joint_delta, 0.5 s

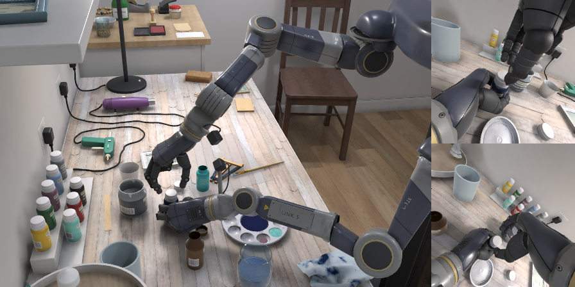R joints 9 97 -108 62 74 -51 57, 657 -5 121, 0 2 -100, 99 13 1, 44, tips 15 17 124, 23 76 125, 6 76 125, -10 40 66, -21 39 60. L joints 14 37 -59 66 -9 -26 110, 670 -28 29, 43 -73 -53, -88 -46 -7, 0, tips 19 -39 121, 22 -50 122, 6 -51 122, -11 -44 55, -22 -42 51. Torso joints 499. Camera 693 847 768, -14 -84 -53, -99 16 2

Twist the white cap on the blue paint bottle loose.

R490499495489502492490501t500500500i500500500m500500500r500501499l501500499 L500500500500501500499500t497460474i497515493m498515488r500500501l501500501
